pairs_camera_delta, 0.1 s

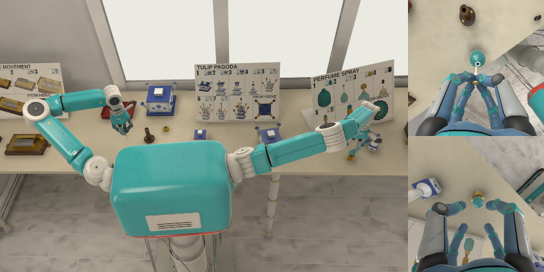R 676 36 1661, 6 63 77, -99 -7 13, 51, tips 0 -32 123, 32 0 123, 0 32 123, -32 0 123. L -358 -23 1667, 7 65 75, 100 -7 -2, 7, tips 0 9 122, 11 0 122, 0 -11 122, -10 0 122. Base. Camera 1431, -7 -65 -76

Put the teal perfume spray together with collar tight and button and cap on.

R: position x=+0 y=+0 z=+0 grip=+1 index index_x=+1 index_y=+0 index_z=+0 middle middle_x=+0 middle_y=+1 middle_z=+0 ring ring_x=-1 ring_y=+0 ring_z=+0 | L: position x=-6 y=+16 z=-1 rotation rx=-0.3 ry=+0.0 rz=+0.1 grip=-7 thumb thumb_x=+0 thumb_y=-13 thumb_z=-8 index index_x=-19 index_y=+0 index_z=-12 middle middle_x=+0 middle_y=+21 middle_z=-13 ring ring_x=+20 ring_y=+0 ring_z=-13 | base forward=+0 left=+0 turn_left=+0.0
